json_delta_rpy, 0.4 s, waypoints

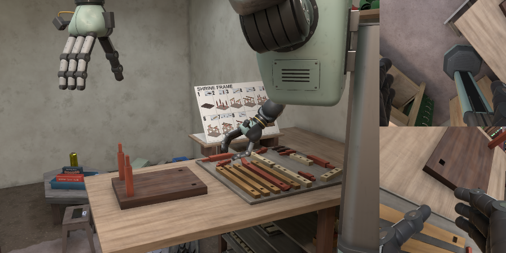R 352 -310 133, 58 44 -69, 82 -24 53, 31, tips 0 -25 145, 23 24 146, 0 24 147, -23 24 147. L 429 315 485, 0 0 -100, 0 -100 0, 126, tips 0 76 145, 23 -74 147, 0 -74 147, -23 -74 147. Base. Camera -80 901 559, 43 -87 -24, -90 -44 -3

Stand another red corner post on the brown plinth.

{"right": {"position": {"x": -87.9, "y": -94.8, "z": -4.9}, "rotation": {"roll": -21.0, "pitch": 6.4, "yaw": 12.3}, "thumb": {"thumb_x": 0.0, "thumb_y": -0.4, "thumb_z": 0.1}, "index": {"index_x": 0.0, "index_y": -0.1, "index_z": 0.0}, "middle": {"middle_x": 0.0, "middle_y": -0.1, "middle_z": 0.1}, "ring": {"ring_x": 0.0, "ring_y": -0.1, "ring_z": 0.1}}, "left": {"position": {"x": -0.1, "y": 0.1, "z": 0.0}, "rotation": {"roll": 0.0, "pitch": -0.1, "yaw": 0.0}}, "base": {"forward": 0.1, "left": -0.1, "turn_left": 0.0}}
